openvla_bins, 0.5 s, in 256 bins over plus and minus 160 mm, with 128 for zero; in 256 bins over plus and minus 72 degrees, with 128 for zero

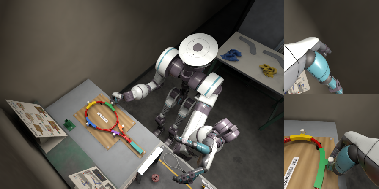R -290 83 1783, -43 67 60, -51 -73 45, 4, tips 22 40 152, 24 73 154, 9 56 79. L 138 240 680, -98 -9 -19, 4 -96 28, 119, tips 21 14 152, 30 -130 154, 6 -130 154. Base. Camera 1596, 5 -56 -83

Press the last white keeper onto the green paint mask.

128 126 124 128 128 128 0 127 120 131 127 136 131 128 128 128 128 128 128 128 128 128 255 128 128 128 128 128 128 128 128 128 128 128 128
